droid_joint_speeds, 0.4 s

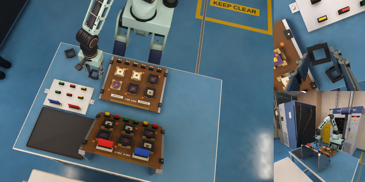R joints 16 25 -7 115 5 40 -20, 437 -163 916, 1 0 -100, -9 -100 0, 51. Torso joints 355. Base. Camera 925 97 1918, -40 -2 -91, -22 97 7

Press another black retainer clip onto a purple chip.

[-0.44, -0.13, 0.10, 0.04, -0.08, 0.07, 0.42, 0.70, 0.000, 0.000, 0.000, 0.000]
